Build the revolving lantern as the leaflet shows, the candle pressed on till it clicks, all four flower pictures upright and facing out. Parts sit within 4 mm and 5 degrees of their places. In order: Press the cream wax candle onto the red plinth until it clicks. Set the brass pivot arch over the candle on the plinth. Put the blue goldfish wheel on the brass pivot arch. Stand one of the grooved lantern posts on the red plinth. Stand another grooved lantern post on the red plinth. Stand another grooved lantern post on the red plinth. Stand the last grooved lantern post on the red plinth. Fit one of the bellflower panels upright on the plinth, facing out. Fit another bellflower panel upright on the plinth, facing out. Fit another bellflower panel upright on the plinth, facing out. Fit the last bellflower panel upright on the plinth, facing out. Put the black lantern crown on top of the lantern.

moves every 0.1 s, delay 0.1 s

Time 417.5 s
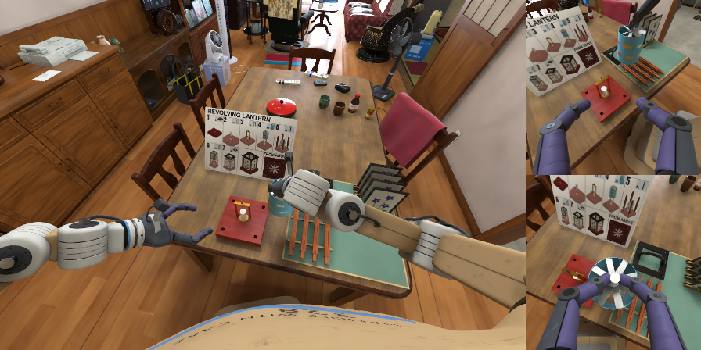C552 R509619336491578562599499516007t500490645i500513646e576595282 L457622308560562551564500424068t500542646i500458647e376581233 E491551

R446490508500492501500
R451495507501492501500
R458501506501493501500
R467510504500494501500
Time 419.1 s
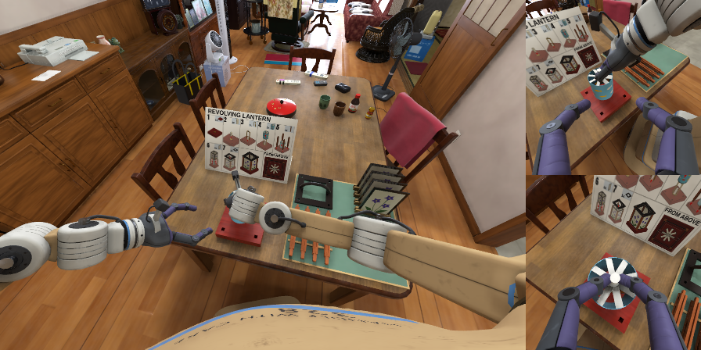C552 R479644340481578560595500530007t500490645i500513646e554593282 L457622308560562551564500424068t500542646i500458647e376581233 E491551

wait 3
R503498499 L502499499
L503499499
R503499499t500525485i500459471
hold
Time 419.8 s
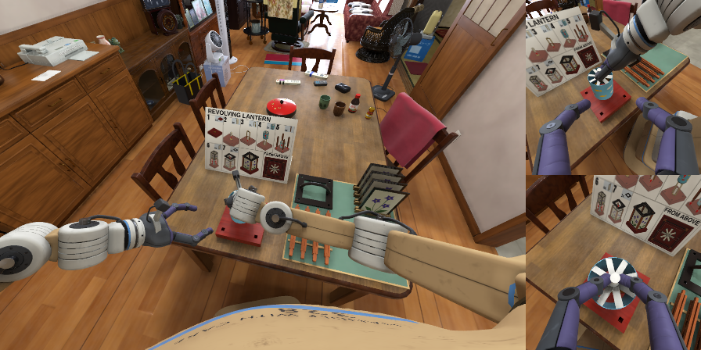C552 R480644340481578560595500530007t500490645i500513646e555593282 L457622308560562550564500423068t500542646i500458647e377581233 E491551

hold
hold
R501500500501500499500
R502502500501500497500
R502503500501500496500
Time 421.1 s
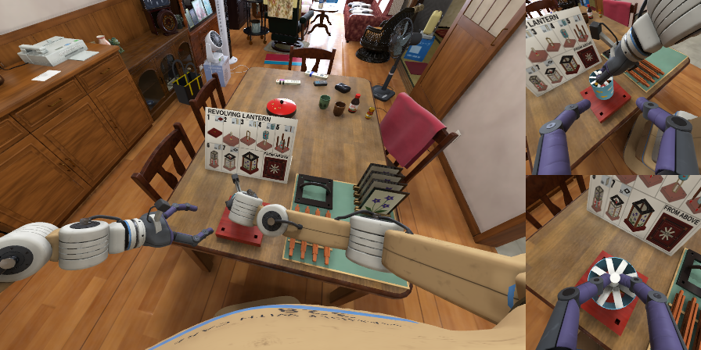C552 R480648341484578561595496530007t500490645i500513646e553593282 L457622308560562551564500424068t500542646i500458647e377581233 E491551

R501502499
R501501499
hold
hold
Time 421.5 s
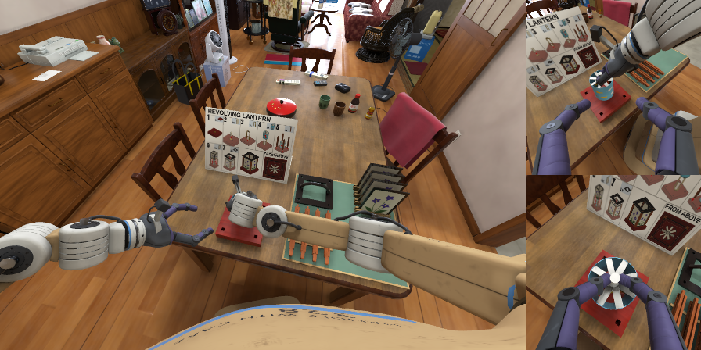C552 R480649341484578561595496530007t500490645i500513646e553593282 L457622308560562551564500424068t500542646i500458647e377581233 E491551

R502500499t500518491i500468482
R502499498t500505498i500490496
R503495497t500499500i500501500
R504490495500501500500t500497500i500503500
R510482494499503501500t500495500i500505500
R517477492497505501500t500489500i500509500
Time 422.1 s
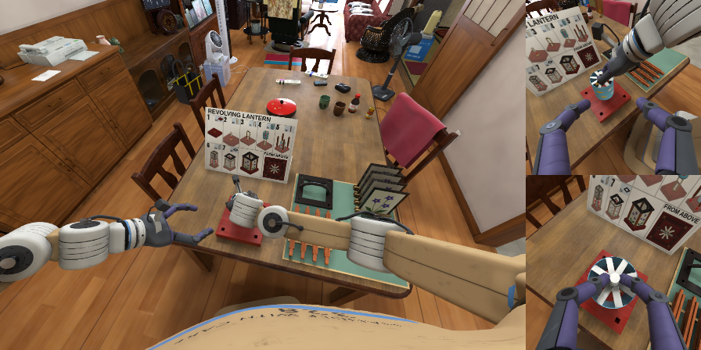C552 R481646339485578561596496529013t500486645i500516646e555594282 L457622308560562550564500423068t500542646i500458647e377581233 E491551

R527478491495508501500i500507500
R536483490493512502500
R542496490492515502500t500498501
R545510490492515501500
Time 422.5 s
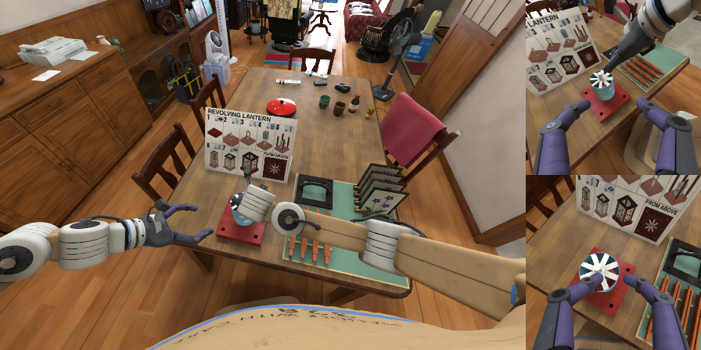C552 R493639336490582556599501517030t500476645i500523646e564597279 L457622308560562550564500423068t500542646i500458647e377581233 E491551

R545524489493514500500
R541533489494513500500
R538540489495512500500
R534543489496511499500
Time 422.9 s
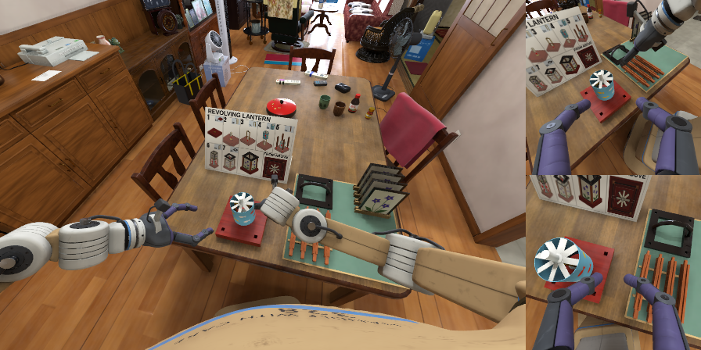C552 R511650332500588548600502497031t500476646i500523646e573601272 L457622308560562550564500423068t500542646i500458647e376581233 E491551

R532546489497510499500
R529543490497508499500
R525539491497507500500
R519531492498506500500
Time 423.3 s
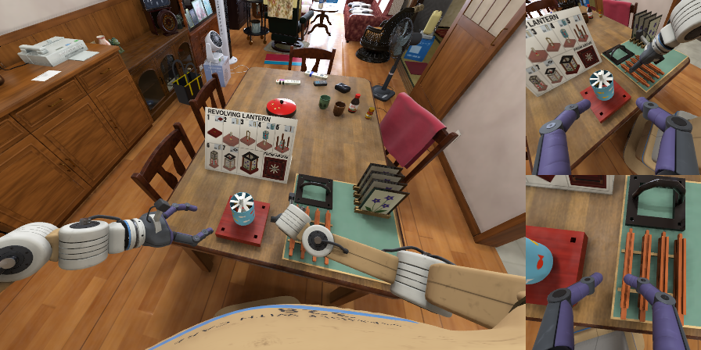C552 R524670328507590543599500483031t500476646i500523646e575604265 L457622308560562550564500424068t500542646i500458647e376581233 E491551

R513521494e495503490
R508512496e497502493
R504504498
R502500498500500500500
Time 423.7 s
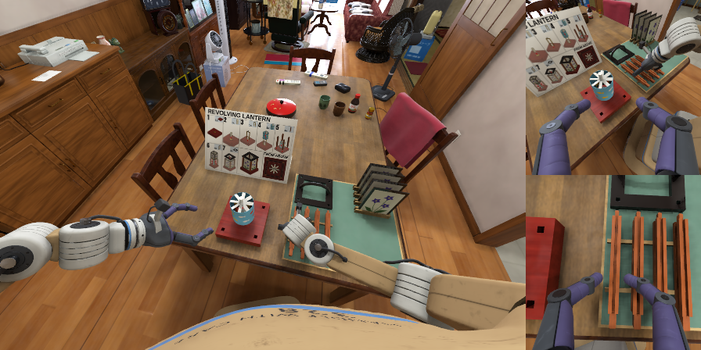C552 R529679326509591541598500479031t500476646i500523646e574605262 L457622308560562551564500424068t500542646i500458647e376581233 E491551

hold
hold
R501507502t500505500i500496500
R502514504
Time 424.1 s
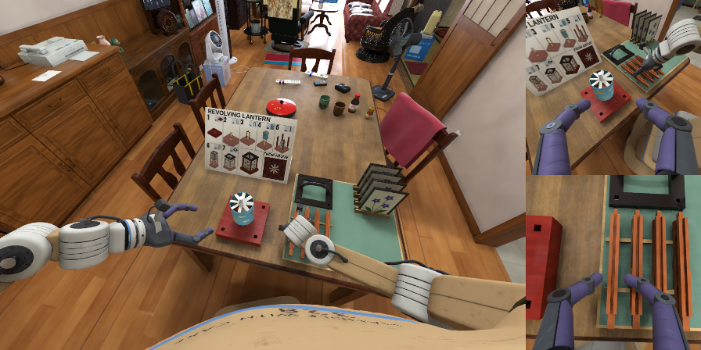C552 R529680326509591541598500479029t500477646i500523646e574605262 L457622308560562551564500424068t500542646i500458647e376581233 E491551

R502515505t500506500i500496501
R502511504t500505500i500496500
R501506501t500505500i500495500
Rt500506500i500495500
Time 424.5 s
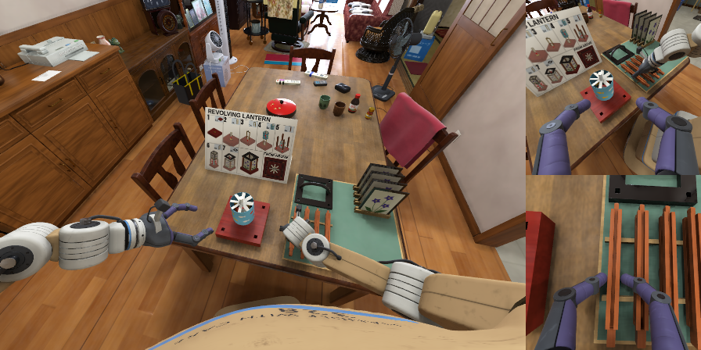C552 R530685328509591541598500479016t500484646i500517646e570605262 L457622308560562551564500424068t500542646i500458647e377581233 E491551

Rt500505498i500494498
Rt500516492i500477489
Rt500526485i500463477
Rt500528483i500460473
Rt500528484i500460474
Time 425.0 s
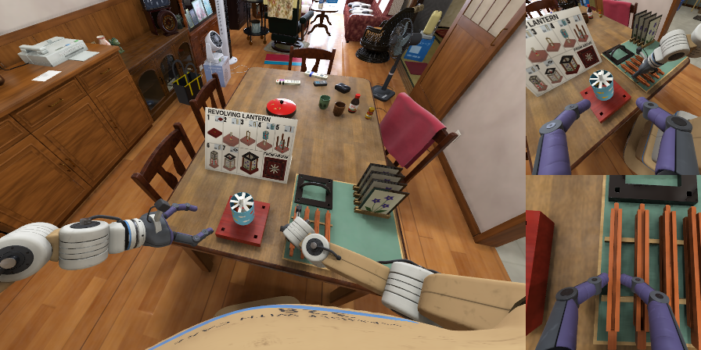C552 R530685328509591541598500479012t500487645i500515646e570605262 L457622308560562550564500424068t500542646i500458647e376581233 E491551

hold
hold
R501494500 L505498501498500498500t500488500i500512500
R501487500501499500500 L510499503495500494500
R503476503503495500500t500522488i500466481 L517501506491499489500t500497499i500505499
